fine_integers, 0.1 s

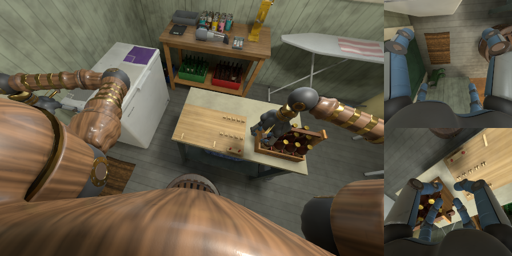R 453 -302 256, 0 0 -100, 99 15 0, 46, tips 0 -33 179, 33 1 179, 0 32 179, -33 0 178. L 334 811 236, -1 0 -100, 61 -80 0, 195, tips 0 110 179, 110 0 179, 0 -110 179, -110 0 179. Base. Camera 99 13 883, 45 9 -89, 19 -98 0
45272,-30236,25562,-20487,-23741,13,4553,0,-3264,17873,3299,60,17918,47,3250,17895,-3255,-45,17843,33388,81065,23626,-29764,-10040,101,19540,0,10975,17884,10976,2,17884,4,-10975,17883,-10977,2,17883,0,0,0

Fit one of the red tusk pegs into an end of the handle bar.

44301,-27097,22325,-18607,-25247,34,4531,0,-3303,17869,3287,51,17922,92,3316,17825,-3221,-92,17826,33377,81050,23637,-29780,-10046,104,19540,0,10975,17884,10976,0,17884,4,-10977,17882,-10977,2,17883,12,-15,1
